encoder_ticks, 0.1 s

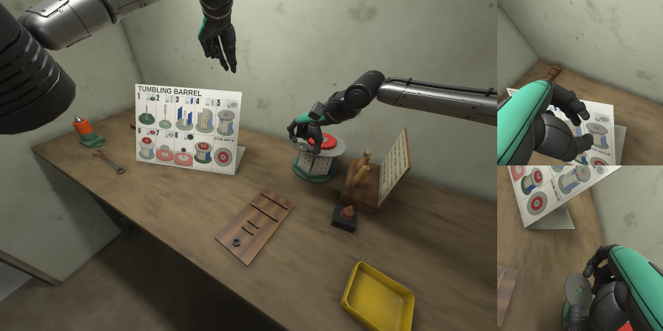R joints 108 52 -103 97 87 -50 17, 571 -157 176, 0 -1 -100, 85 53 0, 27, tips 17 19 107, 17 76 108, 6 44 67, -10 42 60, -22 40 55. L joints 115 9 -90 48 72 -78 71, 694 48 368, 14 -21 -97, -89 -46 -3, 18, tips 15 -30 125, 24 -63 125, 6 -63 126, -10 -41 66, -21 -39 59. Torso joints 282. Base. Head 0 36. Camera 125 -1 495, 76 0 -66, 0 -100 0
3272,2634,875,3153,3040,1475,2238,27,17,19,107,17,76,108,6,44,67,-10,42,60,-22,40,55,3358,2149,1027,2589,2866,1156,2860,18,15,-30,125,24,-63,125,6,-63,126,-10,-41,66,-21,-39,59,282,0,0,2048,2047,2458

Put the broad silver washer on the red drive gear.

3258,2613,888,3038,3074,1467,2182,11,17,22,106,17,72,107,6,44,67,-10,42,60,-21,40,55,3357,2148,1027,2587,2866,1156,2859,18,15,-30,125,24,-62,125,6,-63,126,-10,-41,66,-21,-39,59,282,0,0,2048,2047,2457
